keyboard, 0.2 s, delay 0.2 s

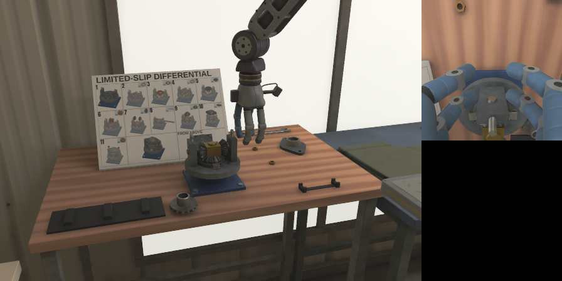R 101 368 957, 0 100 0, 25 0 -97, 35, tips 18 -26 146, 18 25 147, -18 26 147, -18 -25 147. Base. Camera 496, -1 37 93, 100 2 0

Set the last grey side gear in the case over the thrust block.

> r15 x7 thumb 0 6 -2 index 0 -6 -2 middle 0 -7 -2 ring 0 6 -2
